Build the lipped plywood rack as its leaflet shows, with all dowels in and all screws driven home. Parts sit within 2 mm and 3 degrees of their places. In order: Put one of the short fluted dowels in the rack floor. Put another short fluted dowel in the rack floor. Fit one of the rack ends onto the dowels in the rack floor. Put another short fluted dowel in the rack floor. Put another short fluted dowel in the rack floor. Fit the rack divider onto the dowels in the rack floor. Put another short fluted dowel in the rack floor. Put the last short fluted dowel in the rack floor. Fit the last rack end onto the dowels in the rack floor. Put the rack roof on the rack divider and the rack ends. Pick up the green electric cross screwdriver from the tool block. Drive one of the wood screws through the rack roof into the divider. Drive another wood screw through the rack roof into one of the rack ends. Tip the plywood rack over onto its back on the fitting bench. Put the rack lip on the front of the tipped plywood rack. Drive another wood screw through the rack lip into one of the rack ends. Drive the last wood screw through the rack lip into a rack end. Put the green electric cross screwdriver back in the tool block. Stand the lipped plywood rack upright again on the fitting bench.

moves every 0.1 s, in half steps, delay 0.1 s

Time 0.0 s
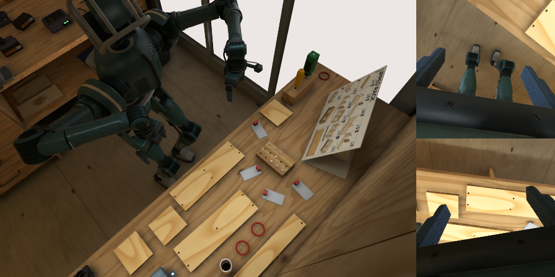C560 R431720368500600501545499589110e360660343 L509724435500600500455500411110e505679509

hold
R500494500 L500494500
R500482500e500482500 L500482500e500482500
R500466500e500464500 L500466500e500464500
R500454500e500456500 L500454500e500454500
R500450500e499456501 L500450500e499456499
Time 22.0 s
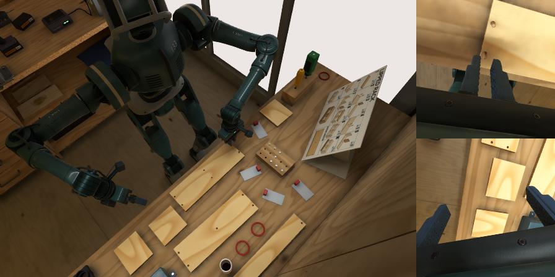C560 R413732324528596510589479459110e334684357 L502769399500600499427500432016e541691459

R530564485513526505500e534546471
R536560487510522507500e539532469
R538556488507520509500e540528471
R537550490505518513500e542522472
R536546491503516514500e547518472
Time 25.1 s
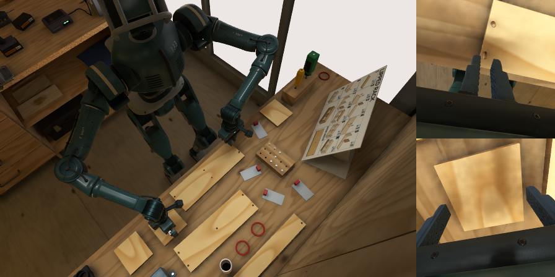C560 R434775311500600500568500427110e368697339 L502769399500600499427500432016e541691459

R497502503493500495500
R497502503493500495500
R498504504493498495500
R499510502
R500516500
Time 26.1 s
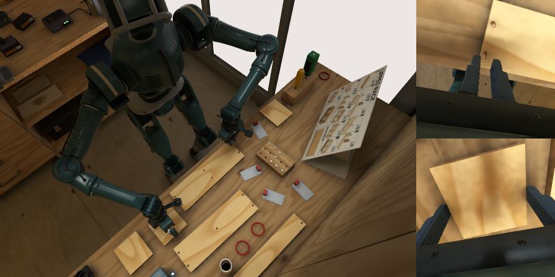C560 R434779312505600494568493427110e366698340 L502769399500600499427500432016e541691459

R502502496504502502500
R501504498507500505500
R500506500508500508500
R499510502
R499512502503500503500
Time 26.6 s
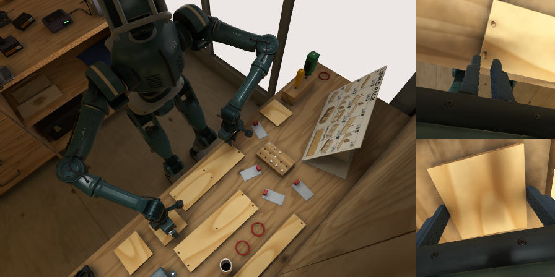C560 R435780311501600499568498427110e369699340 L502769399500600499427500432016e541691459

R499514502502500501500
R499516502
hold
hold
R498508499
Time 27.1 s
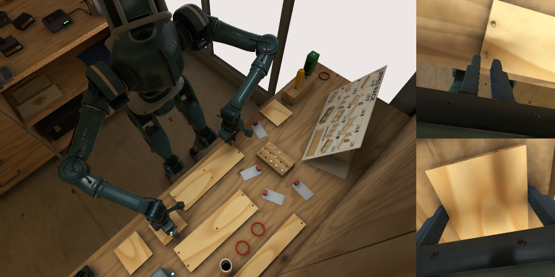C560 R435781311500600500568499427110e370700339 L502769399500600499427500432016e541691459

hold
R498506499500500500490
R498506499500500500490
R498504499500500500490
hold
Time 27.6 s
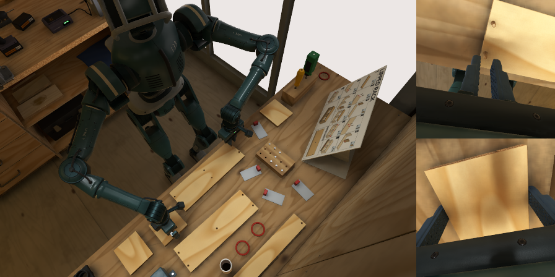C560 R435782311500600500568500427110e370700339 L502769399500600499427500432016e541691459

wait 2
R498484499 L500486496496496505518
R499462502 L499470493490492509500
R508448506502508501500 L499452491485486511500
R515450517506518502500 L498436488479482515500
R527462529512532503500 L499416482472476521500
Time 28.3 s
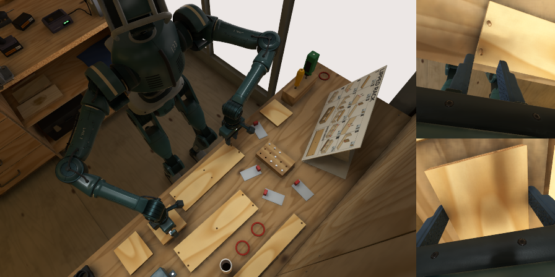C560 R435775312500600501566501425110e369698339 L502763397495600493431491428034e543690463

R538476542518544503500e531496494 L500402480466472523500
R547480553522556505500e538496492 L500398478464472524500
R551478559523564508500 L500402478466472525500
R554476562525566508500 L499416482472476521500
R557474561524566506500 L499430487478482517500
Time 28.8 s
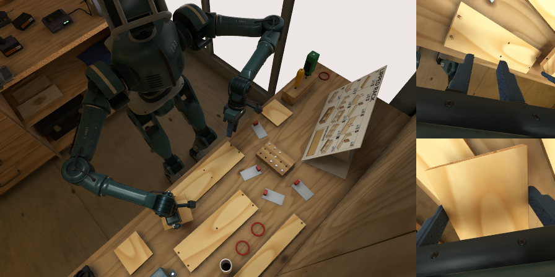C560 R445768324499598518528517405110e376696338 L502738392481590461456456421034e548685479

R557476561524566506500 L499452491485488511500
R557476561525568506500 L501470494491492507500e501490513
R559476560525568506500 L500486496494496504500
R557476559527566509500 L501496498
R557474561528564516500
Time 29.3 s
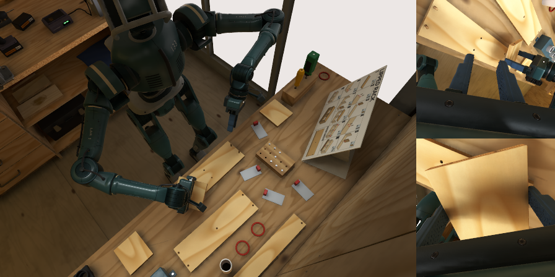C560 R462760342511591539461540417110e384698337 L502726390478582447470442424034e549683485

R557474561531560524500
R555474560533556529500
R552472561536554533500
R554472562536552533500e544498504
R555474560536552533500
